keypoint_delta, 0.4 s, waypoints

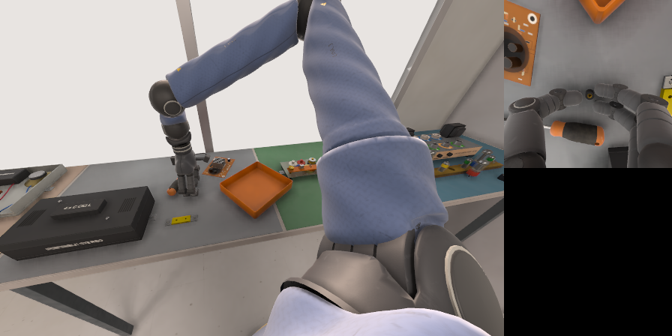R -232 476 491, 1 100 0, 3 0 -100, 17, tips 0 -20 159, 15 19 160, -15 19 160. Base. Head -40 37. Camera 487, 0 60 80, 100 0 0

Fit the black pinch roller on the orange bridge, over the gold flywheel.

R501509500499501495499501504t500502500i500498500m500498500 B500500500 E500500
